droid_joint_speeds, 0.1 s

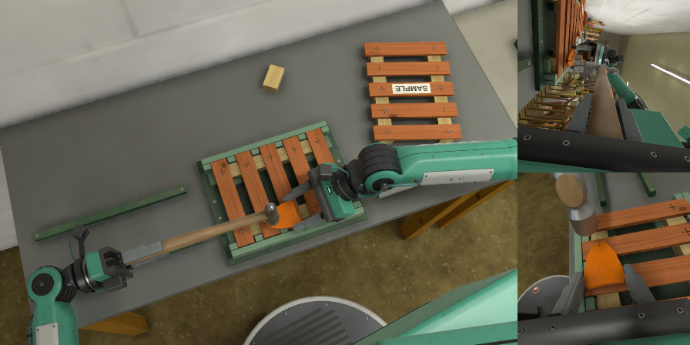R joints 33 51 -67 124 -115 42 -23, 410 -62 60, 12 74 -66, 99 -15 1, 55. L joints 4 41 -14 97 135 -82 -1, 444 216 136, -13 -99 7, 1 7 100, 32. Torso joints 720. Base. Camera 198 132 1060, 30 -16 -94, -45 -89 0

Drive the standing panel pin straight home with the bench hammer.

[-0.45, -0.01, 0.26, 0.39, -1.25, 0.06, 1.33, 0.59, -0.01, 0.00, 0.01, 0.01, 0.00, 0.00, 0.00, 1.00, 0.000, 0.000, 0.000, 0.00]
